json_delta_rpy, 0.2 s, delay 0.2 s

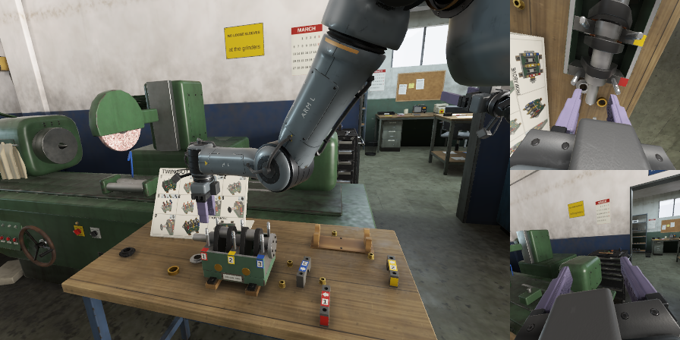R 535 -206 1333, 97 16 19, 14 -98 10, 80. L 434 609 998, 1 1 -100, -97 23 -1, 43. Base. Camera -355 419 1370, 96 3 -28, 2 -100 -5

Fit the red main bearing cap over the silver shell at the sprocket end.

{"left": {"position": {"x": -17.6, "y": -41.6, "z": 2.0}, "rotation": {"roll": -0.5, "pitch": 0.3, "yaw": 10.6}}}
